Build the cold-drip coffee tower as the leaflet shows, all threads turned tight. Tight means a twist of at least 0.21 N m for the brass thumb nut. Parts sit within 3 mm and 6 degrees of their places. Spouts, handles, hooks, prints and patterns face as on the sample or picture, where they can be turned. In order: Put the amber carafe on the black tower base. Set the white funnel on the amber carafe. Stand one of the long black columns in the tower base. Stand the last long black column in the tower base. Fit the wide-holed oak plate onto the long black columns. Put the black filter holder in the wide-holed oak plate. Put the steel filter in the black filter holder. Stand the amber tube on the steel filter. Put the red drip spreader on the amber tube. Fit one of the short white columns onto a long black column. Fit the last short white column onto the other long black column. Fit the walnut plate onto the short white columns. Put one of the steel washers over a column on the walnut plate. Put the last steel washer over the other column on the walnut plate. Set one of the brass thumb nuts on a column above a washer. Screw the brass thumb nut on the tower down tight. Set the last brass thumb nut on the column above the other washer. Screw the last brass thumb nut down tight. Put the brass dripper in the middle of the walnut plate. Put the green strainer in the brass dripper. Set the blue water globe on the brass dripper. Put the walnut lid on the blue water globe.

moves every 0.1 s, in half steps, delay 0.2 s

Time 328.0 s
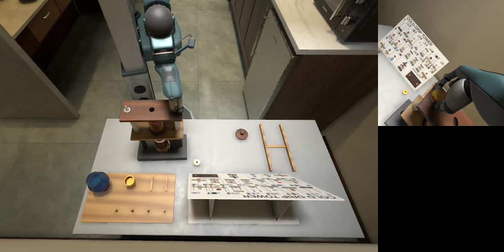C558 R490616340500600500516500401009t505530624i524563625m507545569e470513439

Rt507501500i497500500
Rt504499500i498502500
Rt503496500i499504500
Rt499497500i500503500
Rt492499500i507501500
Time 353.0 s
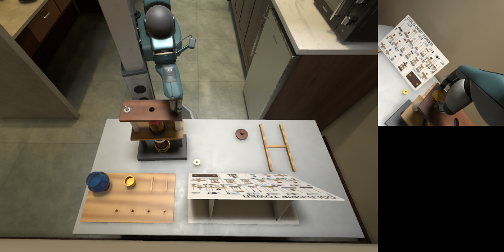C558 R490616340500600500516500401010t506529624i518563625m507545569e470513439

Ri499506500
Rt498498500i504503500
Rt490502500i511498500
Rt485506500i515494500
Rt487508500i513492500
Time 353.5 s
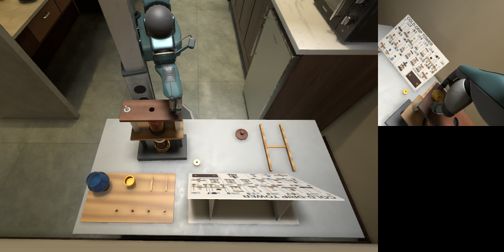C558 R490616340500600500516500401018t512524624i518570626m507545569e470513439

Rt496510500i505491499
Rt506514499i496487497
Rt512516498i491484495
Rt514511499i492487496
Rt514510499
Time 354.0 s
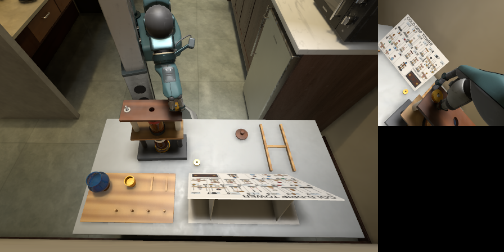C558 R490616340500600500516500401003t500534624i530560625m507545569e470513439

Rt515510498
Rt516511498i493487495
Rt517512497i493487494
Rt517513496i492487494
Rt518514496
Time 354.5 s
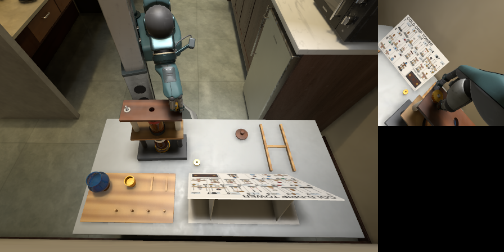C558 R490616340500600500516500401005t500533624i526561626m507545569e470513439

Rt518514496i495486495
hold
Rt514496501i496503500
Rt513494502i497505500
Rt513493502i498507500
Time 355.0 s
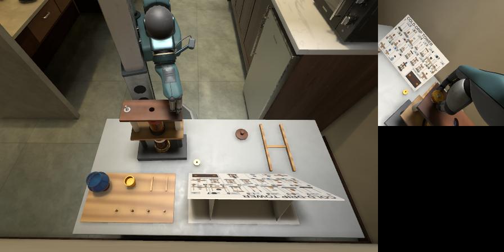C558 R490616339500600500516500401008t502531623i518563625m507545569e470513439

Rt503497500i502504500
Rt493500500i508500500
Rt486504500i513496500
Rt485508500i514492500
Rt491509500i508492500
